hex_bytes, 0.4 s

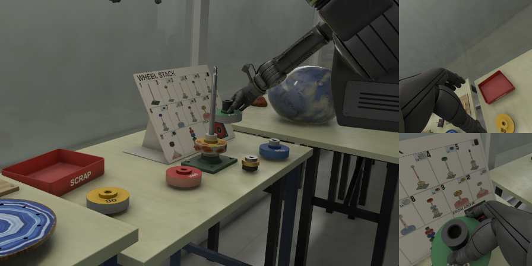R 108 325 1464, -64 72 -27, -15 23 96, 68, tips 12 1 105, 17 80 107, 3 83 105, -11 80 102, -23 79 90. L -140 -18 1024, 0 100 0, 95 0 -31, 81, tips 13 10 103, 18 -89 104, 3 -90 105, -11 -90 102, -24 -88 86. Base. Camera 1207, 1 27 96, 100 -5 0

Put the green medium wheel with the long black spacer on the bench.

4AF8939B865B8B89D75648008008008008008008008008008008008008008008008028047FE800800800000800800800800800800800800800800800800800800800800800800
